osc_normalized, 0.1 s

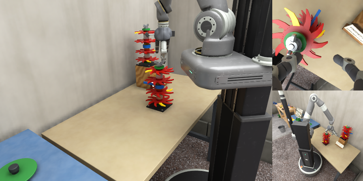R 183 -390 292, 1 0 -100, -10 -99 0, 71, tips 0 -47 176, 30 122 159, 0 46 178, -30 125 157. Base. Camera 382 759 601, -2 -91 -41, -100 5 -6

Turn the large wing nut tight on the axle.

[0.087, 0.058, 0.001, 0.000, -0.004, 0.079, 0.07, 0.000, 0.000, 0.000, 0.000, 0.000, 0.000, 0.000, 0.000, 0.000, 0.000, 0.000, 0.000, 0.000, 0.000, 0.000]
